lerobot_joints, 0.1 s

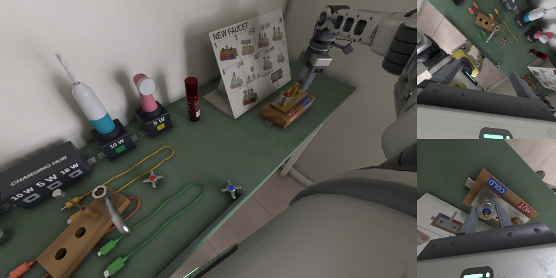R joints 92 68 -106 41 -79 81 93, 424 -639 103, 0 0 -100, -86 50 0, 39. L joints 151 22 -89 83 -32 115 -61, 260 70 528, 0 0 -100, 68 -73 0, 110. Torso joints 480. Base. Head -30 50. Camera 106 -39 466, 55 -32 -77, -51 -86 0
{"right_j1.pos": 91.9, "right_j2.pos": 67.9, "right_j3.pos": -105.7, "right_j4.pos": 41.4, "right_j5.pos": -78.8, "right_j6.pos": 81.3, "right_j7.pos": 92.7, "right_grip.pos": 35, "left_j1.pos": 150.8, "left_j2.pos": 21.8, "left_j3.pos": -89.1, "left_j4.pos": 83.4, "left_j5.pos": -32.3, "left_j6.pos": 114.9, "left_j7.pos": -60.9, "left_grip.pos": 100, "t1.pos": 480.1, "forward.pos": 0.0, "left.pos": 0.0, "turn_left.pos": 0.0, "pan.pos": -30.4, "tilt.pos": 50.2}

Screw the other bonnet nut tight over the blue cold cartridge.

{"right_j1.pos": 91.6, "right_j2.pos": 67.4, "right_j3.pos": -105.4, "right_j4.pos": 40.5, "right_j5.pos": -78.7, "right_j6.pos": 81.8, "right_j7.pos": 120.7, "right_grip.pos": 0, "left_j1.pos": 150.8, "left_j2.pos": 21.8, "left_j3.pos": -89.2, "left_j4.pos": 83.4, "left_j5.pos": -32.3, "left_j6.pos": 114.9, "left_j7.pos": -60.9, "left_grip.pos": 100, "t1.pos": 480.1, "forward.pos": -0.1, "left.pos": 0.0, "turn_left.pos": 0.0, "pan.pos": -30.5, "tilt.pos": 50.2}
